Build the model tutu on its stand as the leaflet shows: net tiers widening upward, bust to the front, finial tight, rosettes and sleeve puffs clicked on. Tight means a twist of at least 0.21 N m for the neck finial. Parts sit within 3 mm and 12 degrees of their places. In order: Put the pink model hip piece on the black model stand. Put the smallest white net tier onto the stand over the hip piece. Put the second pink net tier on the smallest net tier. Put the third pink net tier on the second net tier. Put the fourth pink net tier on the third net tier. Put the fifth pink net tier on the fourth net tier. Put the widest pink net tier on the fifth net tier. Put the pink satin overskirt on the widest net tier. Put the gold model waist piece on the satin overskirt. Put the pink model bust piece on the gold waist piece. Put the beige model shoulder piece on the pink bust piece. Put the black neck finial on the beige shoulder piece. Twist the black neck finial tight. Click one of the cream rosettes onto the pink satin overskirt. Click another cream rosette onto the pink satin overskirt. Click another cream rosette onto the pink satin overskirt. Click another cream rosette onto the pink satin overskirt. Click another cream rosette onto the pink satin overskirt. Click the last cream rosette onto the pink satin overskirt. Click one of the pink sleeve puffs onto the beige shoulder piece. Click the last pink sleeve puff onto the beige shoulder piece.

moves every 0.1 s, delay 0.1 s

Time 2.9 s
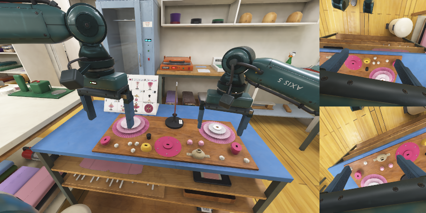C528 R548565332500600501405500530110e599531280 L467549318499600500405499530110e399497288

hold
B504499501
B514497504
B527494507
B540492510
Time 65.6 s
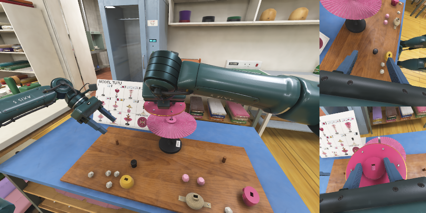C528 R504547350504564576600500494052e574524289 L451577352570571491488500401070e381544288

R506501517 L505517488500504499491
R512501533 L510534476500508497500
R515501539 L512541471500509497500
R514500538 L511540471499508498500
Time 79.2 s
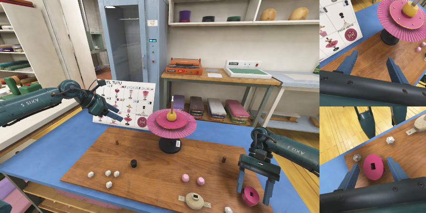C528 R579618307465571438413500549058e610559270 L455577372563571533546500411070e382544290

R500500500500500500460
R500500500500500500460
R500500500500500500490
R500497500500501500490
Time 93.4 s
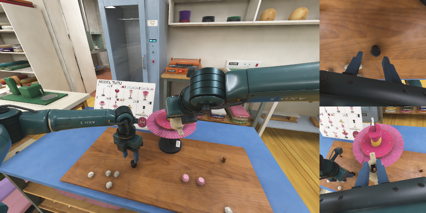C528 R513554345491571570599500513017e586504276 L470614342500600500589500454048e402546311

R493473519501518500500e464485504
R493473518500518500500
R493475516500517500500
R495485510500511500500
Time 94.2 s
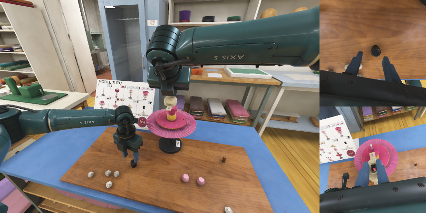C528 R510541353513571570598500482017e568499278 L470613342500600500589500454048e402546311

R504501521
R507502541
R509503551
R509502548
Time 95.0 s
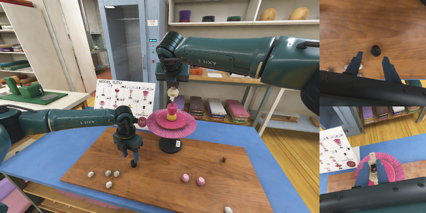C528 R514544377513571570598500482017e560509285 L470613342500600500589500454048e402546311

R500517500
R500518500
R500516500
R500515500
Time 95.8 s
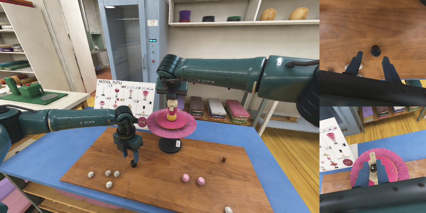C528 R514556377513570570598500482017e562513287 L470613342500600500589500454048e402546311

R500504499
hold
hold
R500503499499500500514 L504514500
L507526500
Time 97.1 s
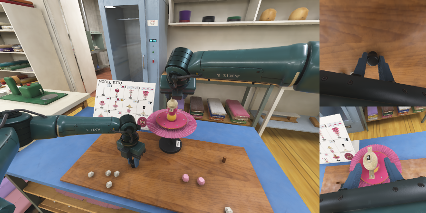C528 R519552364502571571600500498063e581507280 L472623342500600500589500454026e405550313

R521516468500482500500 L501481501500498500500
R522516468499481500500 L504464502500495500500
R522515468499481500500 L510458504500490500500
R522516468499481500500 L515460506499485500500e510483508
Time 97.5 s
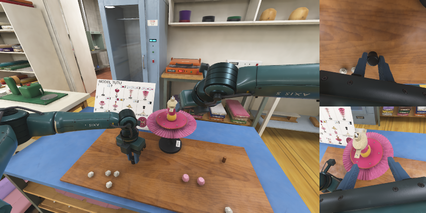C528 R528558350482570569597500525069e603511270 L473612343500600500591500460026e405546313

R521516468499481500500e539514469 L516462507499482500500
R521515468499482500500e536515468 L516463507500481500500
R521515468500482501500e532517467 L517463507500481500500
R522515469500482501500 L517463508500481500500
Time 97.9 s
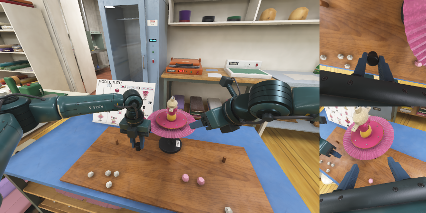C528 R537564338466571562587500549069e616516259 L479597345500600500598500482026e409540316

R522515469499481500500 L519462509500481500500
R521515468499481500500 L521461511499482500500
R521514468500482500500 L524460513499483500500
R521514468500481500500 L527460515500484500500
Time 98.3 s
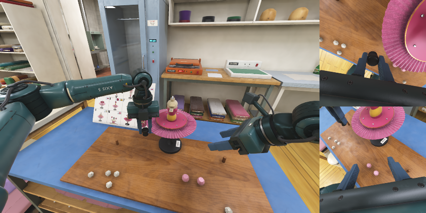C528 R548572322448571548568500573069e630529240 L489578350500600499599500515026e422531321

R521515469500481499500 L529461517500487500500
R520514471500482500500 L531463519500489500500
R512508482500489500500 L533465521501492500500
R504503494 L534468522501495500500
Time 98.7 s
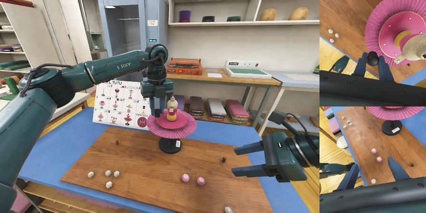C528 R557577309437570533547500588069e634536228 L502561358500600499594500534026e440523324

L531473522500497500500
L529477521500498500500
L523482516
L512491508
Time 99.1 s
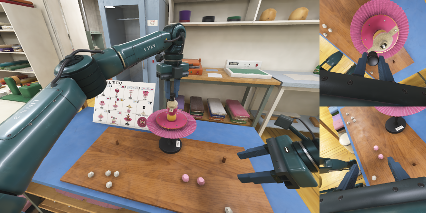C528 R557578308437571532546500589069e634536228 L516548367500600499592500539026e464517321

hold
hold
hold
L494501511
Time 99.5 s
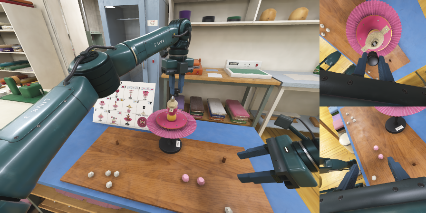C528 R557578308437571532546500589069e634536228 L517547369500600500592500539026e465517320

L489503520
L492505515
L498505505
L500506501
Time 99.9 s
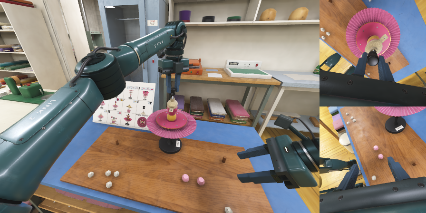C528 R557578308437571532546500589069e634536228 L514548374500600500592500538026e469518319

L500508500
L500508500
L500509500
hold
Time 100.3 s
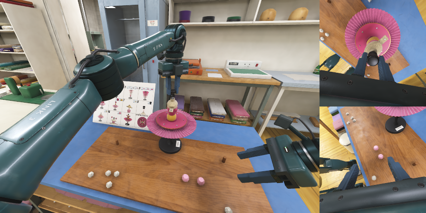C528 R557578308437571533546500589069e634536228 L514550375501600501592499538026e467518321

hold
L500502500
L501495499
L506491490
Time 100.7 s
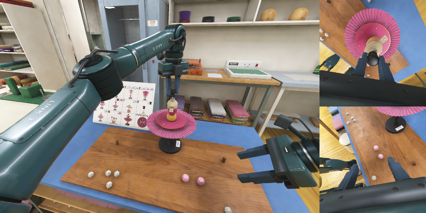C528 R557578308437571533546500589069e634536228 L514550374501600500592499538026e467518320

L510491480
L507495485
hold
hold
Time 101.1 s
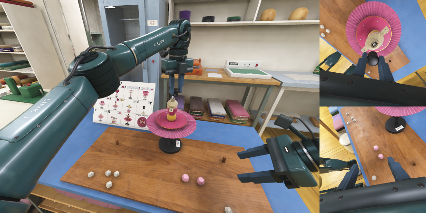C528 R557578308437571533546500589069e634536228 L517547369500600500592500538026e465517320

hold
L500500499
hold
L497501506
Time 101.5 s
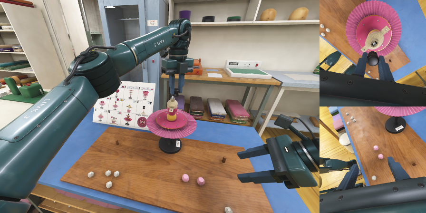C528 R557578308437571533546500589069e634536228 L517547369500600500592500538026e465517320

L492502516
L492503517
L496504509
L499506502
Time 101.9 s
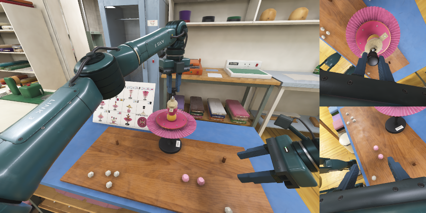C528 R557578308437571533546500589069e634536228 L515548374500600500592500538026e469517319

L499507500
L499508501
L500508500
L500509500
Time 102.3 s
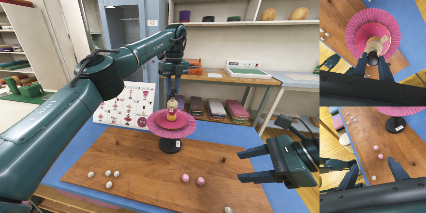C528 R557578308437571533546500589069e634536229 L514550374500600500592499538026e467518321

hold
hold
L500502501
L501495499
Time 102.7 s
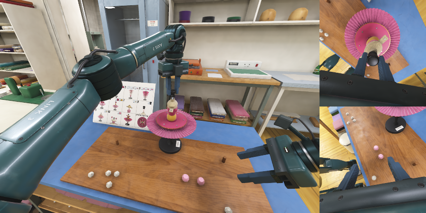C528 R557578308437571533546500589069e634536229 L514550374501600501592499538026e466519321

L506491490
L510491481
L506495486
hold
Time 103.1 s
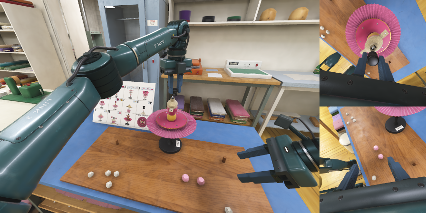C528 R557578308437571533546500589069e634536228 L517547369500600500592500538026e465517320

hold
L501500499
hold
L499500502
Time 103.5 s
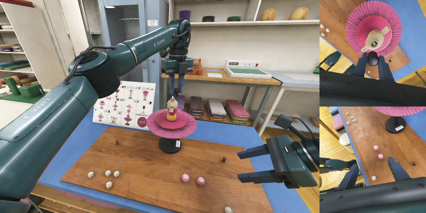C528 R557578308437571533546500589069e634536228 L517547369500600500592500538026e465517320

L495502511
L492503518
L494504513
L497505505
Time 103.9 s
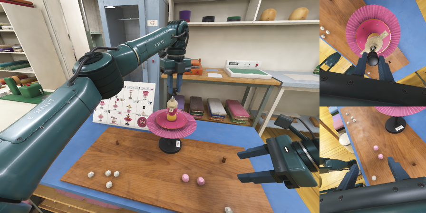C528 R557578308437571533546500589069e634536228 L515548374500600499592500538026e469517319

L499506501
L500508500
L500508500
L500507500
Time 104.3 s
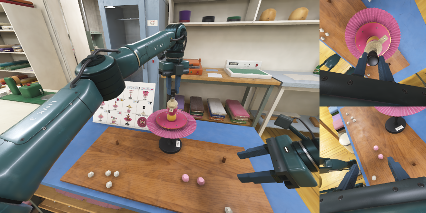C528 R557578308437571533546500589069e634536228 L515551374500600500592500538026e467519320

L500504500
hold
hold
hold
L499502500500503500500
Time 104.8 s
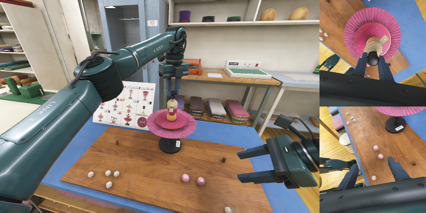C528 R557578308437571533546500589069e634536228 L515552374500600500592500538026e467519321

L499502500500522500500
L499502500500543500500
L499502500500552499500
L499502500500554499500
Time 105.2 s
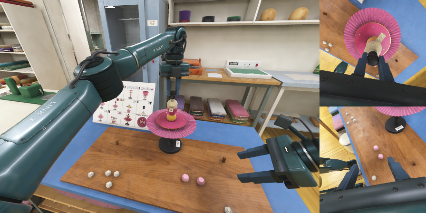C528 R557578308437571533546500589069e634536228 L515552374500600500600500506026e467519321

L499502500500554499500
L499502500500554499500
L499502500500554499500
L499502500500553499500
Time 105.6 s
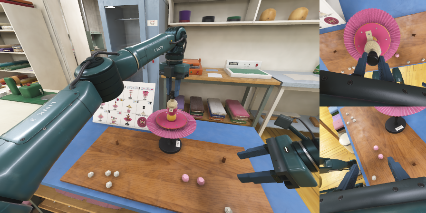C528 R557578308437571533546500589069e634536228 L515552374500600500565500424026e467520321

L499502500500553499500
L499502500500554499500
L499502500500555499500
L499502500500554500500
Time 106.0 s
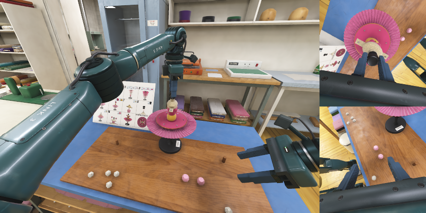C528 R557578308437571533546500589069e634536228 L515552374501600500490500401026e467520321

L499502500501554500500
L499502500501554499500
L499502500501554499500
L499502500500554499500
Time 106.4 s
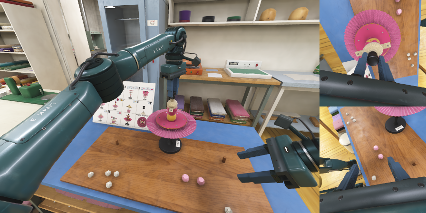C528 R557578308437571533546500589069e634536228 L515552374500600500421500439026e466520321

L499502500500554499500
L500502500501553499500
L499501500501554499500
L499501500500550499500
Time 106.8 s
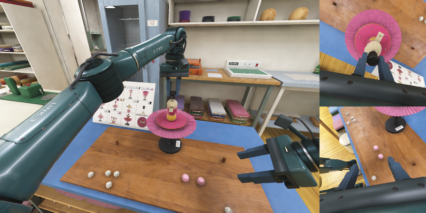C528 R557578308437571533546500589069e634536228 L515552374500600501401500517026e466520321

L499501500500531499500
hold
L499501500499502500500
hold
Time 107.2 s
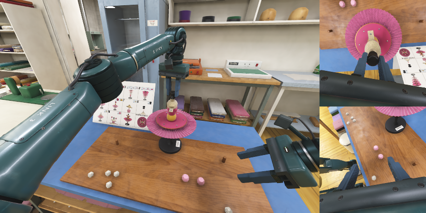C528 R557578308437571533546500589069e634536228 L515552374500600501414500552026e466520321

hold
L499501500500500500515
L499501500500500500510
hold
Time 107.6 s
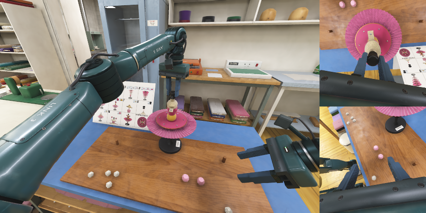C528 R557578308437571533546500589069e634536228 L515552374500600501414500552031e466521321

hold
L501500500499496500500
L501500500499477500500
L500500500500457500500
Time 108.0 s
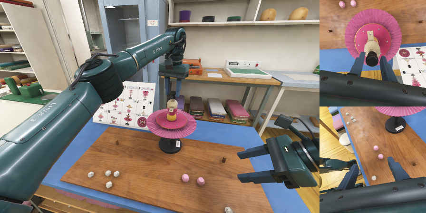C528 R557578308437571533546500589069e634536228 L515552374500600500411500545036e467521321

L499500500500448501500
L500500500499446501500
L501500500499446501500
L500500500500445501500
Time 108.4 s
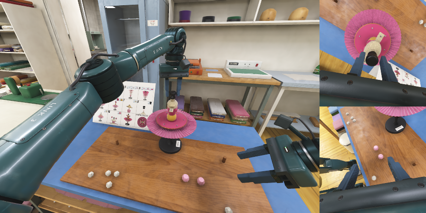C528 R557578308437571533546500589069e634536228 L515552374500600500402500479036e467520321

L500500500500445501500
L500500500500446500500
L500500500500446500500
L500500500499445501500
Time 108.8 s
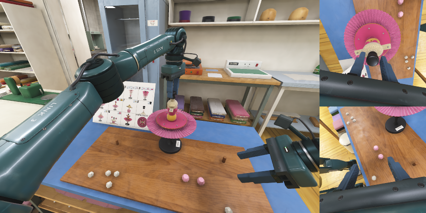C528 R557578308437571533546500589069e634536228 L515552374500600500459500409036e466520321

L500500500499446501500
L500500500500446501500
L500500500500446500500
L500500500500446500500
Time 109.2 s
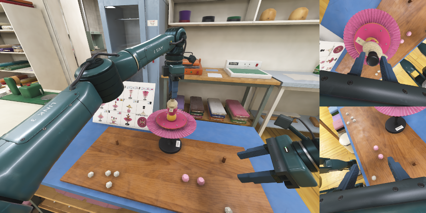C528 R557578308437571533546500589069e634536228 L515552374500600500540500408036e466520321

L500500500499446501500
L500500500499446501500
L500500500499446501500
L500500500500446500500
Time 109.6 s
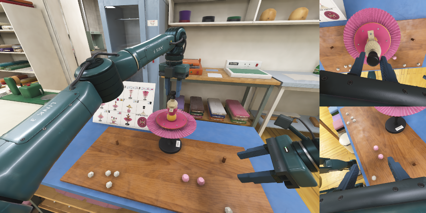C528 R557578308437571533546500589069e634536228 L515552374500600500594500467036e467520321

L500500500500445501500
L499500500499446501500
L500500499499446500500
L500500500500446501500
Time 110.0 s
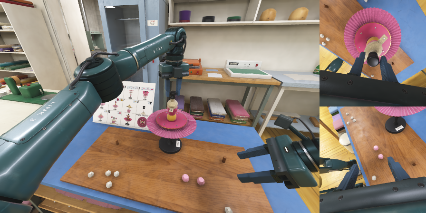C528 R557578308437571533546500589069e634536228 L515552374500600500588500548036e466520321

L500500500499446501500
L501500500499446500500
L500500500499446501500
L499500500499446501500
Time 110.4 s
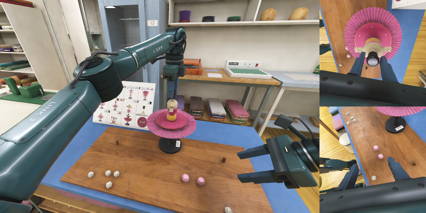C528 R557578308437571533546500589069e634536228 L515552374501600500533500594036e466520321

L500500500500446501500
L500500500500451501500
L500500500500469500500
L500499500500489500500
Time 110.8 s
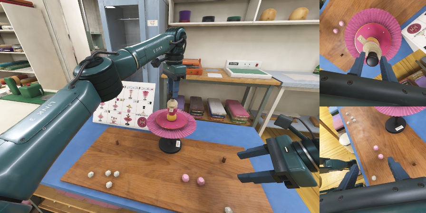C528 R557578308437571533546500589069e634536228 L515552374500600500451500587036e466519321

hold
L500500500500500500464
hold
hold
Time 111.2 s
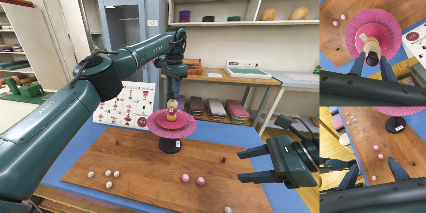C528 R557578308437571533546500589069e634536228 L515552374500600500447500585028e466519321

hold
hold
hold
L500500500500524500500
L500500500500547499500
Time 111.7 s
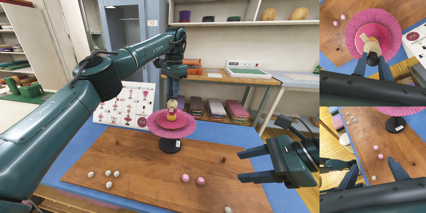C528 R557578308437571533546500589069e634536228 L515552374500600500451500587026e466519321

L500500500500553499500
L500500500501553499500
L500500500501555499500
L500500500501555499500
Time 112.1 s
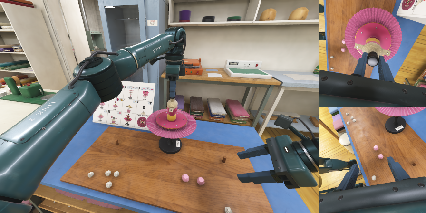C528 R557578308437571532546500589069e634536228 L515552374501600500540500591026e466520321

L500500500501554500500
L500500500501554499500
L500500500501554499500
L500500500501554499500
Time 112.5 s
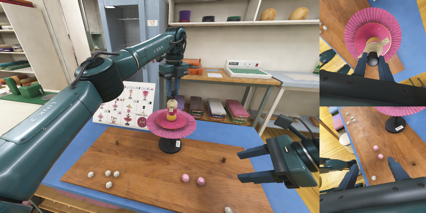C528 R557578308437571532546500589069e634536228 L515552374500600500595500532026e467520321

L500500500501554498500
L500500500500555498500
L500500499500554499500
L500500499500555499500
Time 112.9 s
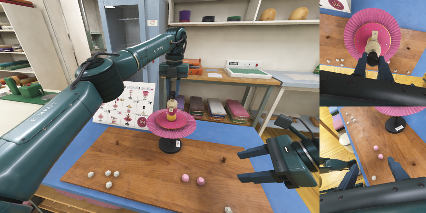C528 R557578308437571532546500589069e634536228 L515552374499600500588501452026e467520321

L499500500500555498500
L499500499500555498500
L499500499500554499500
L499500500500554499500
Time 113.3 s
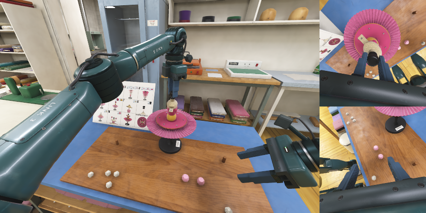C528 R557578308437571532546500589069e634536228 L515552374500600501523501403026e466520321

L499500500500555499500
L499500500500554499500
L499500500500554500500
L499500500501553500500
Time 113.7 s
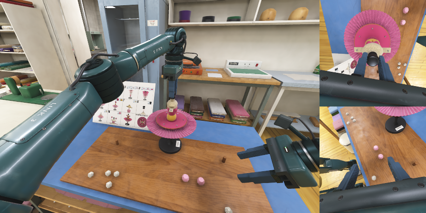C528 R557578308437571533546500589069e634536228 L515552374500600500443500418026e467520321

L499500500501554499500
L499500500501555499500
L499500501501554499500
L499500501501555499500
